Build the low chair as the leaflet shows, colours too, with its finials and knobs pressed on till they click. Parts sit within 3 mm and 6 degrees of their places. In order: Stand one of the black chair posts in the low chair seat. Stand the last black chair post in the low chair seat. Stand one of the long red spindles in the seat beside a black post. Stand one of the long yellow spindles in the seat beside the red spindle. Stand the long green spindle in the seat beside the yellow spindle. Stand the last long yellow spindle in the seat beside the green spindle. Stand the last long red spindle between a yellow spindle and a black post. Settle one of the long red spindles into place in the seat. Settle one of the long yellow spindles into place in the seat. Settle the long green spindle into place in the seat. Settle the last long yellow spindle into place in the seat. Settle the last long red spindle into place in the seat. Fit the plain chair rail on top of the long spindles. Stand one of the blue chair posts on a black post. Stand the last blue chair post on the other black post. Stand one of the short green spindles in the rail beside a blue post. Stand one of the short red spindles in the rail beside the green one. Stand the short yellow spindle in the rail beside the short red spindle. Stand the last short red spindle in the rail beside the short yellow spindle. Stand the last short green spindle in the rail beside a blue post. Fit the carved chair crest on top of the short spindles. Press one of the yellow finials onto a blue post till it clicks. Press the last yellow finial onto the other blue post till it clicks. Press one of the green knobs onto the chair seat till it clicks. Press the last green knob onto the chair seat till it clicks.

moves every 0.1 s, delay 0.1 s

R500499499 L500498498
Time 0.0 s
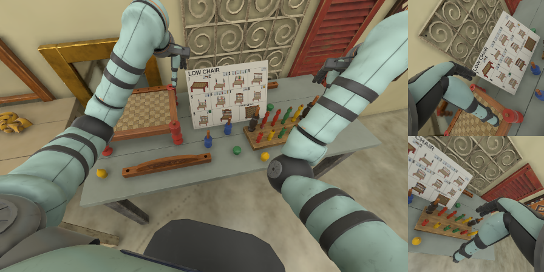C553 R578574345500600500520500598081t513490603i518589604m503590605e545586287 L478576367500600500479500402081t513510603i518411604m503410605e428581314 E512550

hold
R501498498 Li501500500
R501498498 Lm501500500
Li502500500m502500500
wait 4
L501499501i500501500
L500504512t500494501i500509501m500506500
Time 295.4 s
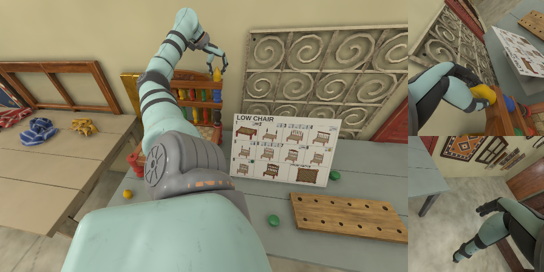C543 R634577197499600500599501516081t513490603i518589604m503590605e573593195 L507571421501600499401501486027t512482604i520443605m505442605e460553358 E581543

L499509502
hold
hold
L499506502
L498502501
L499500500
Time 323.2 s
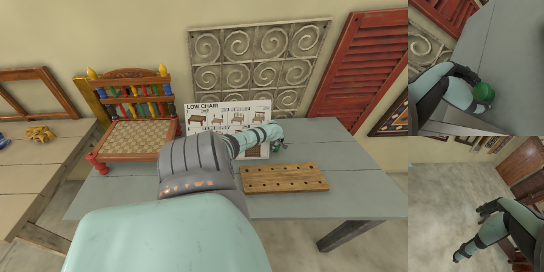C543 R633577197499600500599501516081t513490603i518589604m503590605e572593194 L582669401500600500430500429040t513487604i520435605m505435606e509602343 E581543

Lt500496500i500505500m500505500
Lt500501500i500505500m500506500
Lt500496499i500501499m500502499
Lt501489498i499503499m500504498
Lt501481497i499505499m500505498
L499496499i499507499m500507498
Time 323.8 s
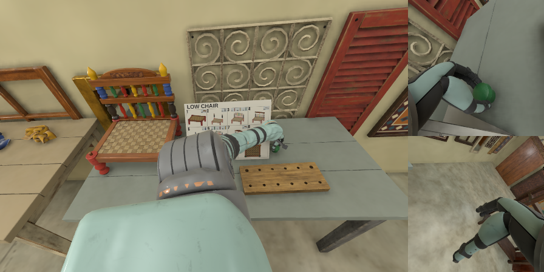C543 R633577197499600500599501516081t513490603i518589604m503590605e572593194 L582669401500600500430500429034t513485604i520439605m506438605e509602343 E581543

L499486499t501483497i499508499m500508498
L499474499500499500500i499509498m499510497
L499463499500498500500
L499454498500498500500
L498448498500497500500
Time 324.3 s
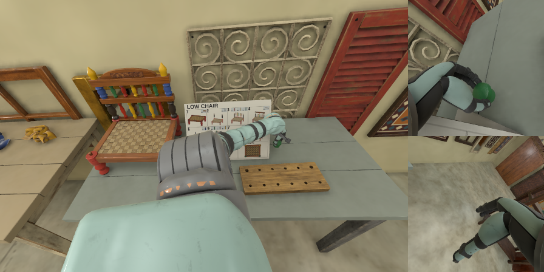C543 R633577197499600500599501516081t513490603i518589604m503590605e572593194 L582657401500600500431500428033t513484604i520439605m505439605e505601345 E581543

L496445498499496500500
L490445498499496500500
L483447496500496500500
L473452494500496500500
L464458492500496500500
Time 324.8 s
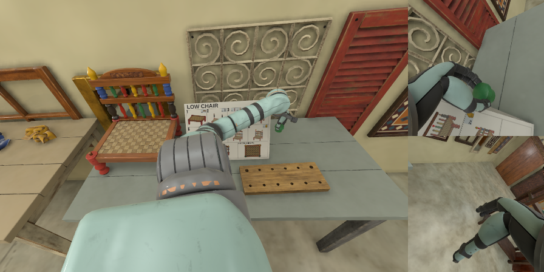C543 R633577197499600500599501516081t513490603i518589604m503590605e572593194 L577628400500600500437500423033t513484604i520439605m505439605e496595350 E581543

L457466491500495501500
L453473490499495501500
L450480490499495500500t500483496m500508497
L447485489499495500500
L446488489499495501500e457500486
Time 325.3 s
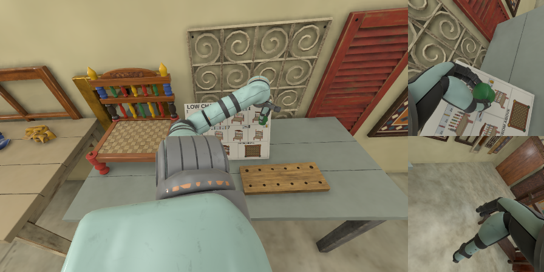C543 R634577197499600500599501516081t513490603i518589604m503590605e572593194 L552614395501600501444501417033t513484604i520439605m505439605e474591351 E581543

L446491489500494501500
L446492489500494501500
L445493489499494500500
L445493489499494500500
L445493489499494501500e463499470
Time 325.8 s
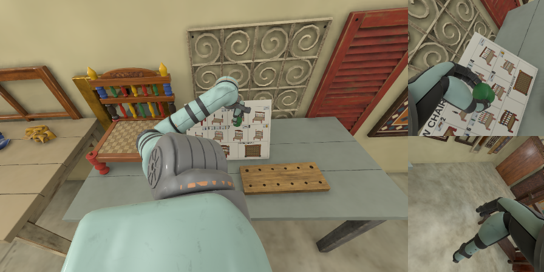C543 R634577197499600500599501516081t513490603i518589604m503590605e573593194 L523609389501600500453501412033t513484604i520439605m505439605e451591340 E581543

L445493489499495501500
L446493489500495500500
L445492489500494500500
L445492489499494501500e473495462
L445493489499495501500e478498460
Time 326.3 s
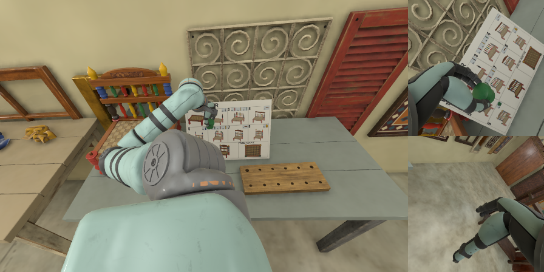C543 R634577197499600500599501516081t513490603i518589604m503590605e573593195 L494605383500600500462500407033t513484604i520439605m505439605e432589321 E581543

L445493489500495500500e482498459
L445494489500495500500e491506461
L446496489500495500500e496509464
L447501489500495500500e496505464
L448508489500495501500e499505466
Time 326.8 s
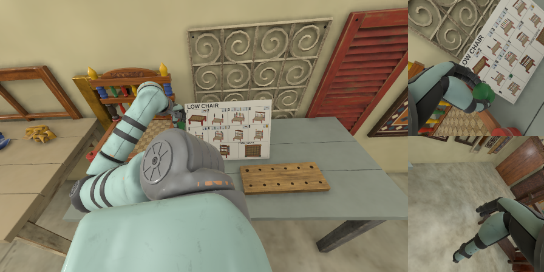C543 R634577197499600500599501516081t513490603i518589604m503590605e573593195 L465603377501600500471501404033t513484604i520439605m505439605e425590299 E581543

L452519489500496501500e506512469
L460529491500496500500e513519474
L473536494500497500500e517522481
L485538496499497501500e519522487
L494533498e516518492
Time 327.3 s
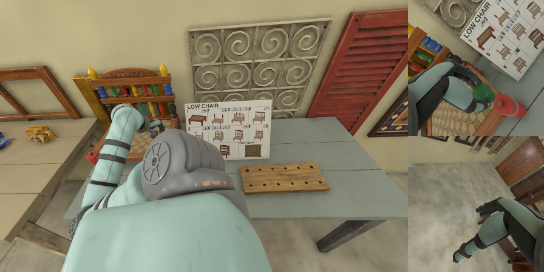C543 R634577197499600500599501516081t513490603i518589604m503590605e573593195 L444618373501600500477500403033t513484604i520439605m505439605e429598283 E581543

L498524499e509509494
L499512499e503503496
L500503499e500500498
hold
hold
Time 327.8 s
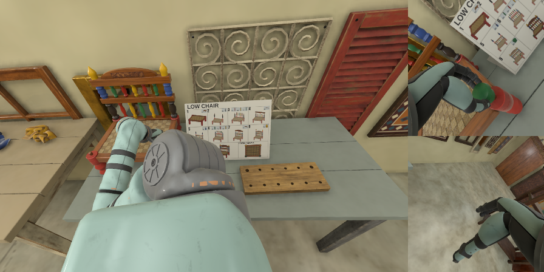C543 R634577197499600500599501516081t513490603i518589604m503590605e573593194 L443628373500600500478500402033t513484604i520439605m505439605e434603280 E581543

Lt499484496m501508498
hold
L500498500
hold
L500498500t502483497
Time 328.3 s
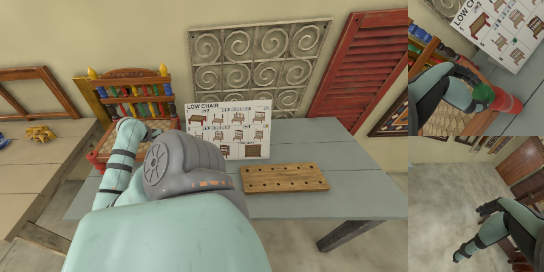C543 R634577197499600500599501516081t513490603i518589604m503590605e573593195 L443628373500600500478500402033t511484604i520439605m506438605e434603281 E581543

hold
hold
L500500499501500500500
L501502499
L501504500501500499500t503483497
L500505500
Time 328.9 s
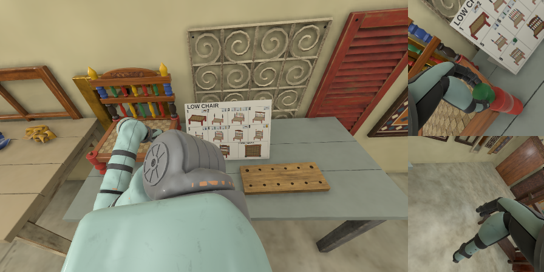C543 R634577197499600500599501516081t513490603i518589604m503590605e573593195 L443628373500600500478500402033t511484604i520439605m506438605e434604280 E581543

L500505499
L500504499
L499504499
L499505499
L500504500
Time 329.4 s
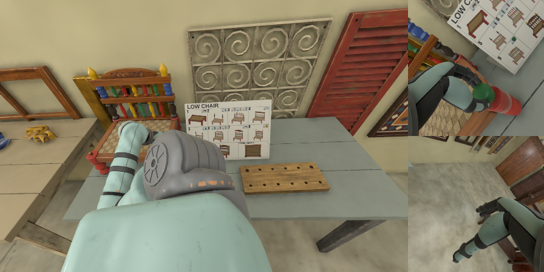C543 R634577197499600500599501516081t513490603i518589604m503590605e573593195 L443631373501600501478501402033t512484605i520439605m506438605e436605280 E581543

L500503500
L500501499
hold
hold
hold
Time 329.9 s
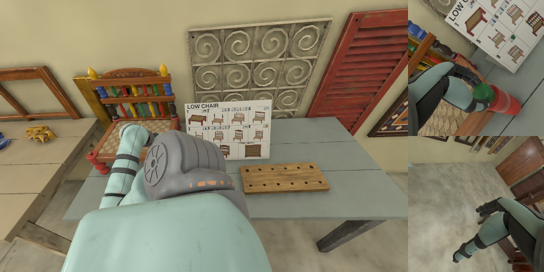C543 R634577197499600500599501516081t513490603i518589604m503590605e573593195 L443633373501600501478501402033t512484605i520439605m506439605e437606280 E581543

Lt503474492i499512497m499513496
Lt505464485i498518495m499518493
L500501500t505463485
L500503500t505463484i498520494m499520492
L500504500
L500507501
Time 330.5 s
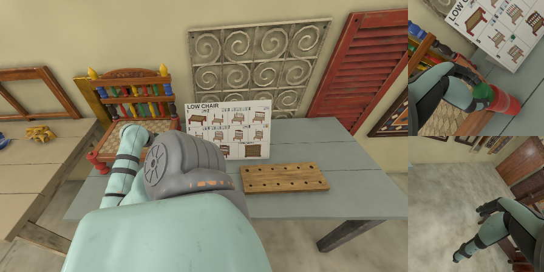C543 R634577197499600500599501516081t513490603i518589604m503590605e573593195 L443634373501600501478501402031t513483604i521440605m506439605e437606280 E581543

L499508501
L500509501
hold
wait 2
L500506501
L500503500
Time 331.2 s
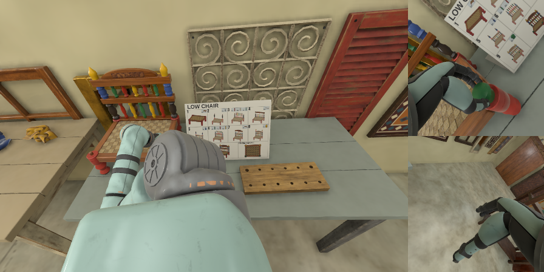C543 R634577197499600500599501516081t513490603i518589604m503590605e573594195 L443634374501600501478502402031t513483604i521440605m506439605e437606281 E581543

L500500500
L500497500500500500500
L501496499e502502500
L501495499
hold
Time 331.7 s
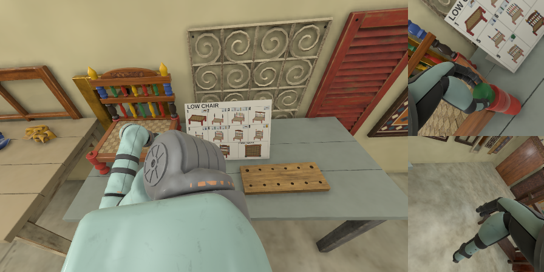C543 R634576197499600500599501516081t513490603i518589604m503590605e573593194 L443633373501600501479501402031t513483604i521441605m506439605e437606279 E581543

hold
Lt503471491i497513497m499515495
Lt501490498i499505499m500505499
Lt500501500i500499500m500499500
L500496499t500501500i501499500m500499500
Lt500501500i500498500m500498500
Lt500502500i500497500m500498500
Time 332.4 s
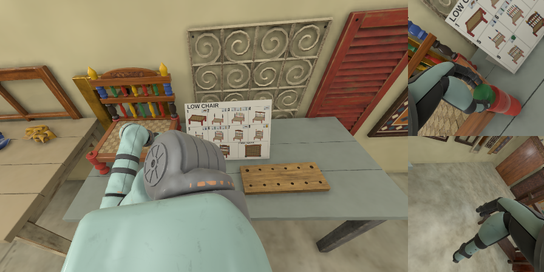C543 R634577197499600500599501516081t513490603i518589604m503590605e573593195 L443633373501600501478501402034t512486604i521440605m505438606e437606280 E581543

Lt500506500i500494500m500494500
Lt500509500i500489500m500490500
Li499490500m500491500
hold
Lt500501500
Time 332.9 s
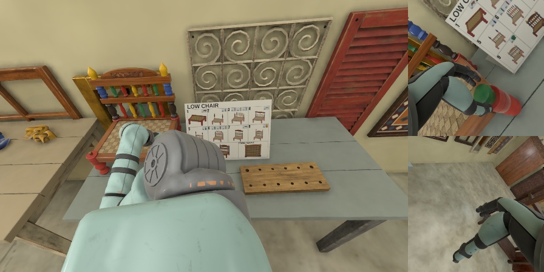C543 R634577197499600500599501516081t513490603i518589604m503590605e573593195 L443633373501600501478501402051t512493604i521430605m505429606e437606280 E581543

hold
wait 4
L499496499
L500487499
L503479498500502500500
L514483492500507500500
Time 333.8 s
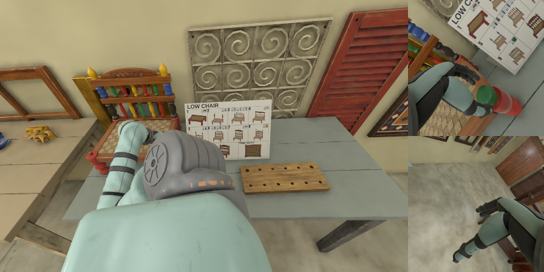C543 R634577197499600500599501516081t513490603i518589604m503590605e573593195 L443629373501600501478501402054t512494604i520427605m505427606e435605280 E581543

L527494486500512500500
L535506482500515500500
L537514482500517500500e498496488
L536516483500518500500e490488490
L533516483500519499500e489487495
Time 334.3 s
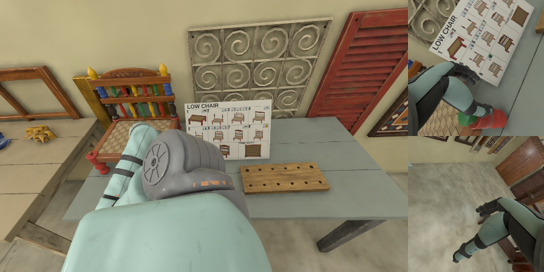C543 R634577197499600500599501516081t513490603i518589604m503590605e573593195 L460631365500600501454501411054t512494604i520427605m505427606e434603276 E581543

L531515483500519499500e489487499
L531515484499519500500e494494502
L530515485499518500500e501502504
L530514485500518499500
L531514485500519499500
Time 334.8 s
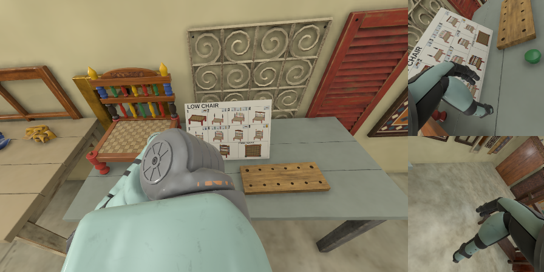C543 R634577197499600500599501516081t513490603i518589604m503590605e573593195 L477640357500600501426501433054t512494604i520427605m505427606e431599275 E581543

L530514485500519500500
L530515485500518500500
L532515484499518500500e510512509
L533516483499518500500e506508514
L534516483500518500500e497499523
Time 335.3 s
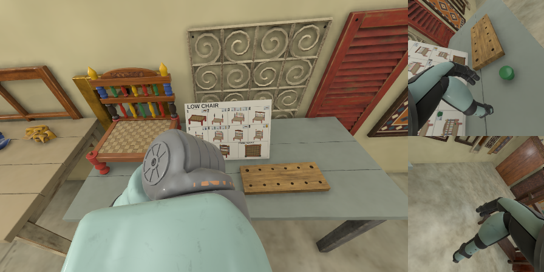C543 R634577197499600500599501516081t513490603i518589604m503590605e573593195 L495649349500600500407500463054t512494604i520427605m505427606e435604279 E581543

L534517483500516500500e495496528
L530519485500514500500e498497528
L520520489500511500500e500498523
L510518494500508500500
L504510497
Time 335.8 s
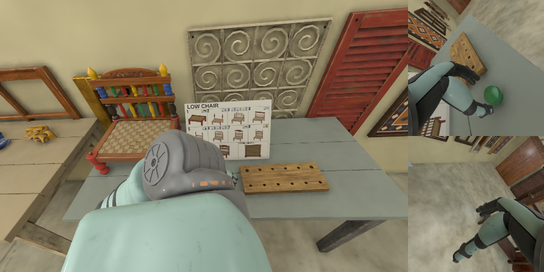C543 R634577197499600500599501516081t513490603i518589604m503590605e573593194 L510661341499600501401499489054t512494604i520427605m505427606e434604292 E581543

hold
hold
hold
L498506500499500499500
L497513500
L498513499
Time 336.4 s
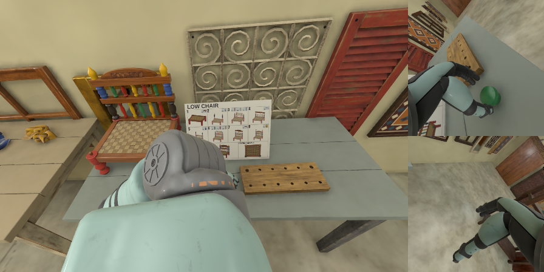C543 R634577197499600500599501516081t513490603i518589604m503590605e573593195 L511664341500600500400500491054t512494604i520427605m505427606e435605294 E581543

L499509499e500500503
L499504499
hold
hold
hold
Lt500494500i500505500m500505499
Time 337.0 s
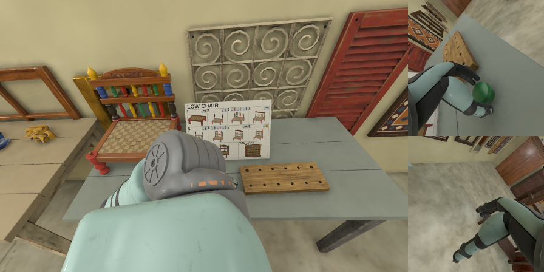C543 R634577197499600500599501516081t513490603i518589604m503590605e573593195 L510669341500600500400500491054t512494604i520427605m505427606e436605294 E581543

hold
Li500505500m500505500
Lt500495500i500505500m500505500
Li500505500m500505500
Lt500496500i500505500m500505500
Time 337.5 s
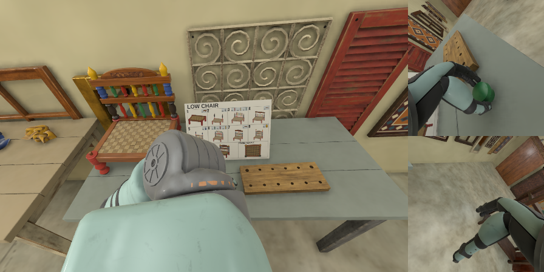C543 R634577197499600500599501516081t513490603i518589604m503590605e573593195 L510669341500600500400500491041t512488604i520434605m505434605e436605294 E581543

Lt500496500i500505500m500505500
Lt500496500i500505500m500505500
Lt501500500i500501500m500501500
Lt501493499i499502499m500502499
Lt501487498i499505499m500504499
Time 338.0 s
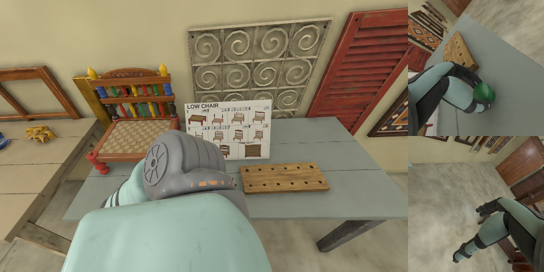C543 R634577197499600500599501516081t513490603i518589604m503590605e573593195 L510669341500600500400500491036t513486605i520438606m505438605e436605294 E581543

Lt501482497i499507499m500507498
L500492500500499500500t501484497i499508499
L500481500500497500500t501484496i499510498m500509497
L499470502500494500500
L497461506501490501500t501484496
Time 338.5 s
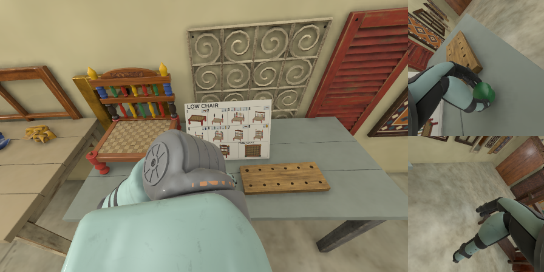C543 R634577197499600500599501516081t513490603i518589604m503590605e573593195 L510663341500600500401500487033t513483604i520438605m506438605e435604294 E581543

L494456512501486501500m499508498e492491499
L492454519502483501500e493491503
L488456525502482502500e492489510
L484460530503482503500e492488514
L480465532503482503500e493487514
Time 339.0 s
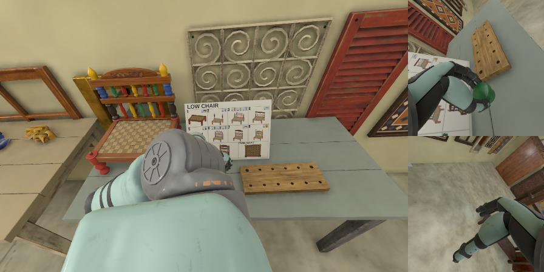C543 R634577197499600500599501516081t513490603i518589604m503590605e573593195 L506640352497600502409498459032t513484604i520439605m505439605e430598296 E581543

L476469533503482502500e493487512
L472473533503482502500e492487508
L468478532504482502500
L464481530504482502500e495492500
L460484527503482501500e500502494
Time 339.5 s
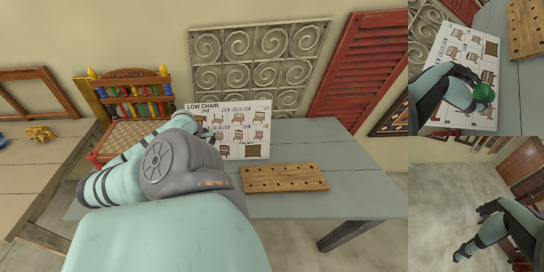C543 R634577197499600500599501516081t513490603i518589604m503590605e573593194 L491626370491599505428497430032t513484604i520439605m505439605e426591302 E581543

L456486524503481500500e502505491
L453489521503481500500e503507489
L451491517502482501500e504509489
L449493513501482500500e501504489
L447495510501482499500e497498488
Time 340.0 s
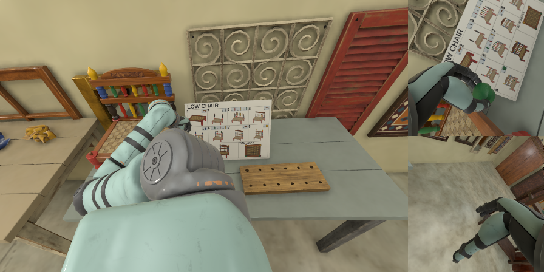C543 R634577197499600500599501516081t513490603i518589604m503590605e573593194 L466620382489599505457500410032t513484604i520439605m505439605e426593297 E581543

L446495507502482500500e500503488
L446496504502483500500e505509489
L446498502501483499500e502504491
L446499499500483498500e498498492
L446499497500483499500e496495493
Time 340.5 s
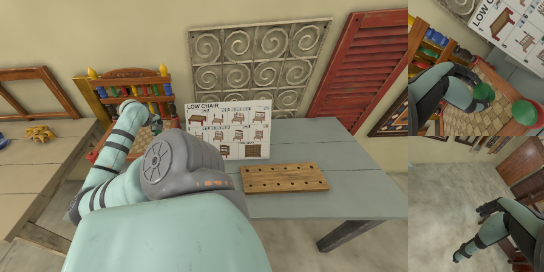C543 R634577197499600500599501516081t513490603i518589604m503590605e573593194 L436618386491600503489502401032t513484604i520439605m505439605e426594292 E581543

L446499496500483499500e496494494
L446500495500483498500t500483496e496494496
L446500493500483499500e496494497
L446500493500483499500e500500502
L446500492500483499500e503504506
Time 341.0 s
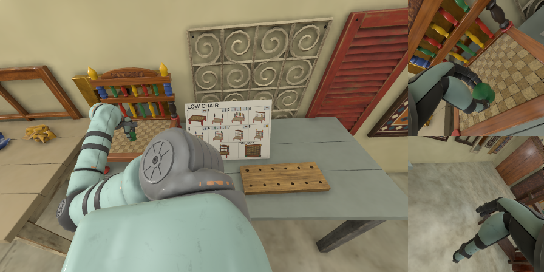C543 R634577197499600500599501516081t513490603i518589604m503590605e573593195 L407618383494600501521502402032t512484604i520439605m505439605e424590289 E581543

L446502492500482499500e501501508
L447502492500482499500e497494509
L449502492500482499500e496491510
L451502492500482499500e496490513
L454503492500481499500
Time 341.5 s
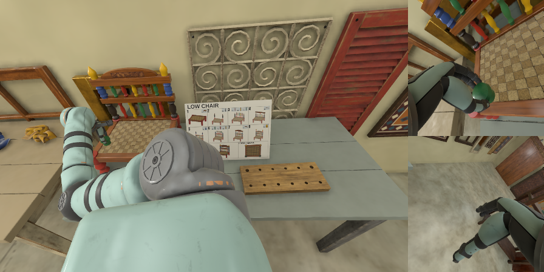C543 R634577197499600500599501516081t513490603i518589604m503590605e573593194 L378620379498600499553500415032t511484604i520439605m505439605e423589294 E581543

L459504494500481500500
L463505495500482500500
L470506496501483501500
L479506497501484501500
L488509498500487501500
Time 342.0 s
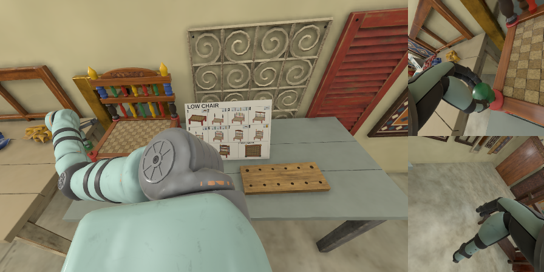C543 R634576197499600500599501516081t513490603i518589604m503590605e573593194 L358623377501600500578500438032t511484604i520439605m505439605e421582303 E581543

L495512499500492501500
L499511500500496501500
hold
Lt502484497
hold
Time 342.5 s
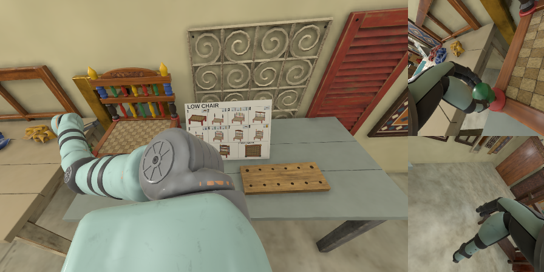C543 R634576197499600500599501516081t513490603i518589604m503590605e573593194 L356628377500600500585500447032t511484604i520439605m505439605e422582307 E581543

hold
hold
hold
L501499498
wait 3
L500499499
L500500499
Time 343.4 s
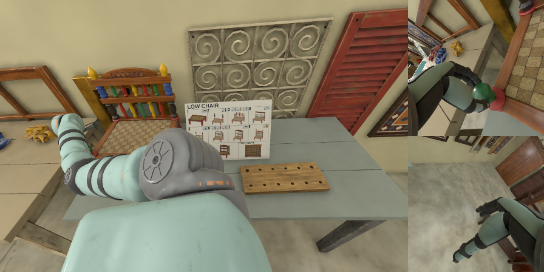C543 R634576197499600500599501516081t513490603i518589604m503590605e573593194 L356628376500600500585500447032t512484604i520439605m505439605e422583306 E581543

L500502499
L500504499
L500505499
L500504499
L500504500
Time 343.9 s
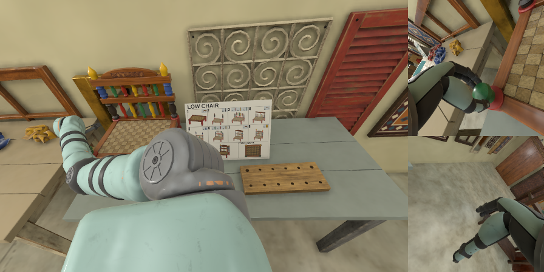C543 R634576197499600500599501516081t513490603i518589604m503590605e573593194 L356631376500600500585500447032t512484604i520439605m505439605e423583307 E581543

L500504499
L501503499
L501502499t503483496
hold
L500499499
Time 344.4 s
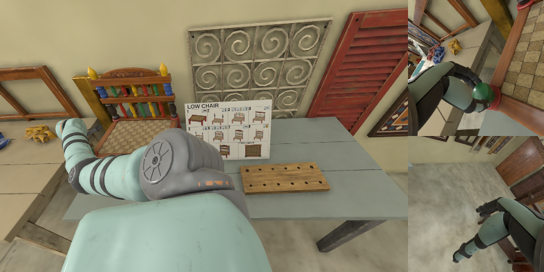C543 R634576197499600500599501516081t513490603i518589604m503590605e573593194 L356633376500600500585500447032t512484604i520439605m505439605e423584308 E581543

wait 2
Lt502474492i498514497m500512496
Lt504464486i498519494m500517493
L500501500i498520494m500518493
L500503500t504463485i498521494
L500505500
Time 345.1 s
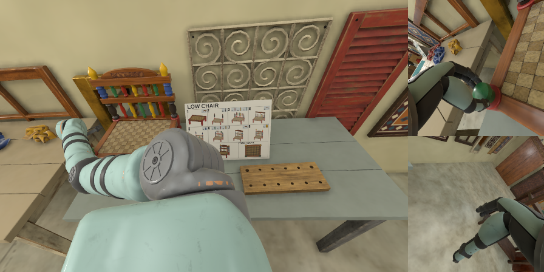C543 R634577197499600500599501516081t513490603i518589604m503590605e573593195 L355633377500600500585501447031t512483604i520439605m505440605e423584308 E581543

L499507500i497520494
L499509501
L499509501
L499510501
hold
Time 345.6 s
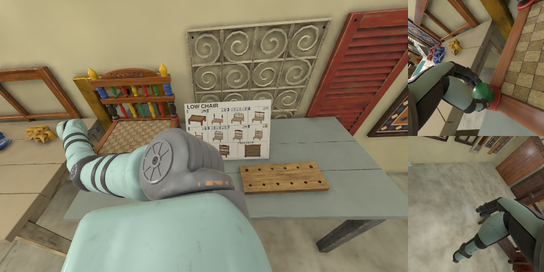C543 R634577197499600500599501516081t513490603i518589604m503590605e572593196 L355634377499600501585501447031t511483604i520439605m505440605e423583310 E581543

hold
L499506500
L500503500
L500500500
L500497499
L501496499
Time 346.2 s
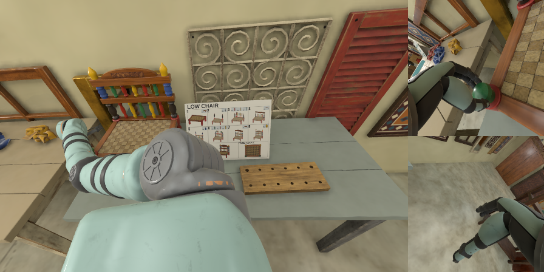C543 R634577197499600500599501516081t513490603i518589604m503590605e573593195 L355633377500600500585500447031t512483604i520440605m505440605e423584309 E581543

L501495499
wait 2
Lt503471491i498515496m499514495
Lt501490498i499505499m500505498
L500495499t500501500i500499500m500499500
Lt500501500i500499500
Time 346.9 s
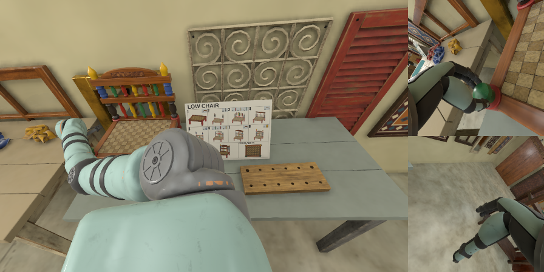C543 R634576197499600500599501516081t513490603i518589604m503590605e574593194 L356633376500600500585500447032t511483604i520439605m505439605e423584307 E581543

Lt500501500i500498500m500498500
Lt500502500i500497500m500497500
Lt500506500i500494500m500494500
Lt501510500i500490500m500489500
Lt501512500i500487500m500487500
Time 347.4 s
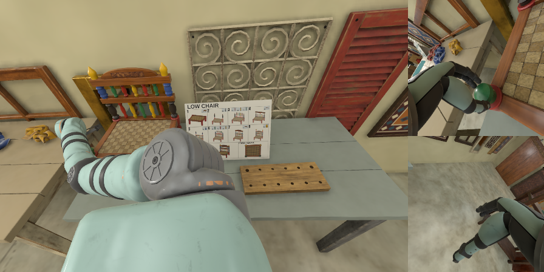C543 R634577197499600500599501516081t513490603i518589604m503590605e573593195 L355632376500600500585500447039t511487604i520435605m505436605e423584308 E581543

Lt501508500i500492500m500492500
hold
hold
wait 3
Lt500499500
L501496499
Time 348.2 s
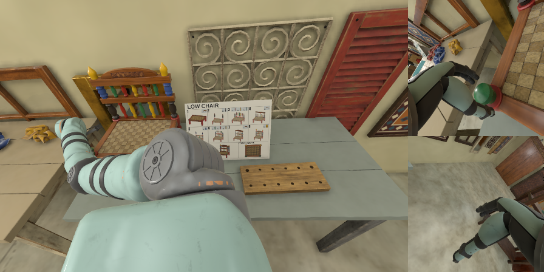C543 R634576197499600500599501516081t513490603i518589604m503590605e573593194 L355632376500600500585500447061t512498605i520424605m505425605e423584307 E581543

L501488499
L501479498
L507471495
L514467490
L520470486e499508476
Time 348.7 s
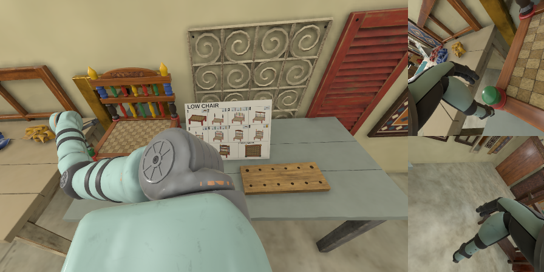C543 R634576197499600500599501516081t513490603i518589604m503590605e573593194 L358623375499600500585501447060t512497604i520424605m505425605e422583304 E581543

L524476484e502512478
L522482486e504512483
L516486489e506512491
L509492493e504508497
Le502503500
